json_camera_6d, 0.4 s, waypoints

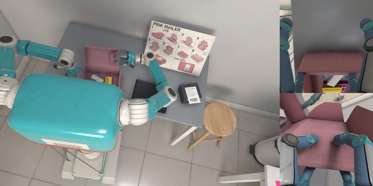R -152 -224 1302, -100 -4 -2, 4 -100 3, 36, tips 0 -25 121, 24 0 121, 0 24 122, -22 0 121. L -410 -101 1296, -9 42 90, -67 -69 26, 126, tips 0 72 123, 73 0 123, 0 -73 123, -73 0 123. Base. Camera 1256, 10 -42 -90
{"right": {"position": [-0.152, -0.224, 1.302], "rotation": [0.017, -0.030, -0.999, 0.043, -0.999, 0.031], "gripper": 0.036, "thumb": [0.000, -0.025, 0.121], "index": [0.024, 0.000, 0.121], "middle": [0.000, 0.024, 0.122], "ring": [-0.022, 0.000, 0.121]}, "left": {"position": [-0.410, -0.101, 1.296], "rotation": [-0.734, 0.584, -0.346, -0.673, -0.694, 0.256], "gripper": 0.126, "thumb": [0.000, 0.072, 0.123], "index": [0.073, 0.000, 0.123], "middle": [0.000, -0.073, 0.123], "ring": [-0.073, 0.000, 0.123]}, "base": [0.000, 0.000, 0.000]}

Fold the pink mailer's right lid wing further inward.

{"right": {"position": [-0.154, -0.223, 1.307], "rotation": [0.016, -0.030, -0.999, 0.043, -0.999, 0.031], "gripper": 0.015, "thumb": [0.000, -0.016, 0.120], "index": [0.011, 0.000, 0.118], "middle": [0.000, 0.010, 0.118], "ring": [-0.010, 0.000, 0.118]}, "left": {"position": [-0.411, -0.101, 1.297], "rotation": [-0.732, 0.581, -0.356, -0.674, -0.694, 0.252], "gripper": 0.126, "thumb": [0.000, 0.072, 0.123], "index": [0.072, 0.000, 0.123], "middle": [0.000, -0.071, 0.123], "ring": [-0.071, 0.000, 0.124]}, "base": [0.000, 0.000, 0.000]}
